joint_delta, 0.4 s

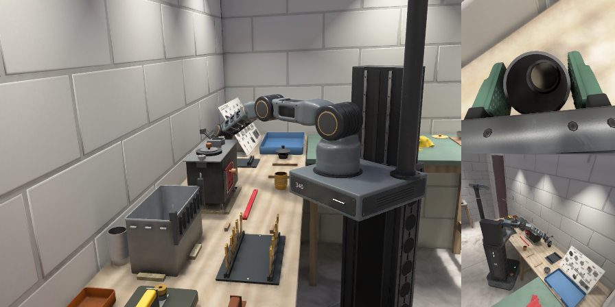R joints 84 81 40 29 23 140, 172 -731 79, 25 -60 -76, -92 -39 0, 61. Torso joints 585. Base. Camera 1008 897 594, -50 -83 -26, -85 53 -4

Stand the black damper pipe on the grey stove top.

R500490509499501501482
